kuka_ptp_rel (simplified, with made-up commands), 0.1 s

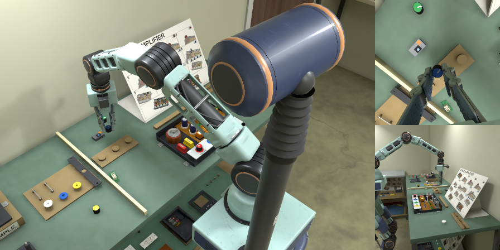R joints -13 51 -16 71 14 59 25, 646 45 949, 1 0 -100, -49 -87 -1, 21. Torso joints 397. Base. Camera -273 573 1904, 51 -53 -68, -72 -70 1

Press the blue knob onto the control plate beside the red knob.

PTP_REL {A1 1.55, A2 -2.65, A3 1.00, A4 4.97, A5 -1.07, A6 -2.65, A7 -5.93}
GRIP(0.0)
